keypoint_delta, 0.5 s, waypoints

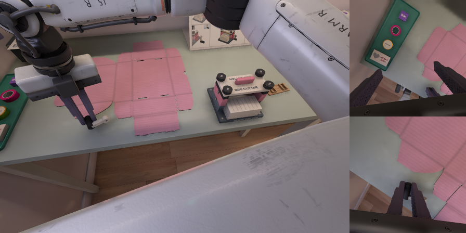R -244 348 222, -11 99 -8, 82 14 55, 16. L -443 173 282, 0 100 0, 65 0 76, 128. Base. Head -20 57. Camera 391, 0 84 54, 100 0 0

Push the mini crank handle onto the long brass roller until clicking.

R645451544519504518498498485 L500500500 B500500500
